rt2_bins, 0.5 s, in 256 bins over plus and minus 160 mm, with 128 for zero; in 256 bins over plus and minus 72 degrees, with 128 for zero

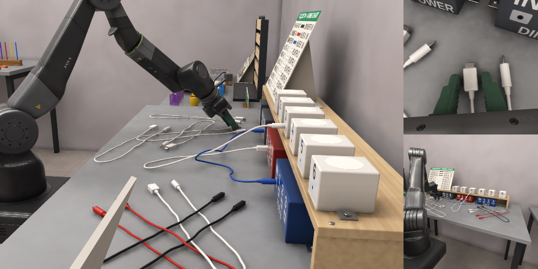R 636 351 17, 57 27 -78, 44 -90 0, 28. Base. Camera 642 -938 362, -8 96 -28, 100 9 1

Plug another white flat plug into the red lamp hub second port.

0 128 129 139 128 128 128 232 128 128 128
